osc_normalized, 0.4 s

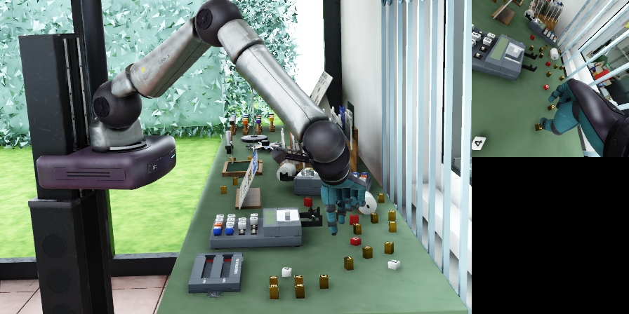R 585 -114 91, 1 8 -100, 19 98 8, 25, tips 15 19 124, 15 74 125, 6 44 74, -10 40 66, -21 39 60. Base. Camera 708 -1361 501, -25 95 -21, 97 25 -5

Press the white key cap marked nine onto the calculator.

[0.470, -0.033, -0.189, 0.069, -0.031, -0.352, 0.49, 0.000, 0.000, 0.000, 0.000, 0.000, 0.000, 0.000, 0.000, 0.000, 0.000, 0.000, 0.000, 0.000, 0.000, 0.000, 0.000, 0.000, 0.000]
